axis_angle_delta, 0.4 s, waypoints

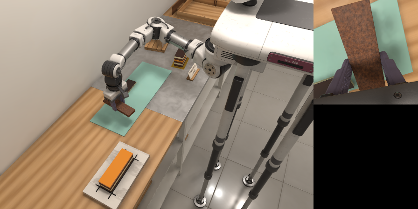R 607 300 98, 0 0 -100, 14 99 0, 48. Base. Camera 46 905 984, 33 -58 -74, -88 -47 -2

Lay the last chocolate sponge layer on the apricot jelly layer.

position: -5.3 8.6 2.1; rotation: 0.00 0.00 -1.00 25.9; gripper: 4.7
